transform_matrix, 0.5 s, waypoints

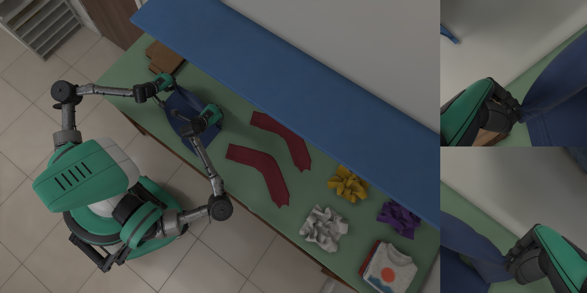R 653 -126 164, 25 0 -97, 97 1 25, 0, tips 16 32 124, 21 46 124, 4 44 124, -12 47 122, -28 49 110. L 675 143 89, 31 0 -95, -95 0 -31, 0, tips 19 -41 123, 22 -54 127, 5 -49 126, -12 -47 122, -27 -49 109. Base. Camera 325 -424 1219, 21 17 -96, 61 -79 0
right matrix: -0.009 0.968 0.250 0.653 1.000 0.010 -0.002 -0.126 -0.005 0.250 -0.968 0.164; gripper: 0.000; thumb: 0.016 0.032 0.124; index: 0.021 0.046 0.124; middle: 0.004 0.044 0.124; ring: -0.012 0.047 0.122; little: -0.028 0.049 0.110
left matrix: -0.002 -0.952 0.307 0.675 -1.000 0.004 0.004 0.143 -0.005 -0.307 -0.952 0.089; gripper: 0.000; thumb: 0.019 -0.041 0.123; index: 0.022 -0.054 0.127; middle: 0.005 -0.049 0.126; ring: -0.012 -0.047 0.122; little: -0.027 -0.049 0.109
base: 0.000 0.000 0.000

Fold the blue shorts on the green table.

right matrix: -0.008 0.968 0.251 0.593 1.000 0.009 -0.002 -0.128 -0.004 0.251 -0.968 0.130; thumb: 0.020 0.072 0.103; index: 0.018 0.025 0.113; middle: 0.005 0.035 0.119
left matrix: -0.001 -0.923 0.385 0.645 -1.000 0.002 0.001 0.143 -0.001 -0.385 -0.923 0.073; thumb: 0.021 -0.076 0.102; index: 0.018 -0.026 0.113; middle: 0.005 -0.036 0.118; ring: -0.012 -0.048 0.122; little: -0.028 -0.049 0.109
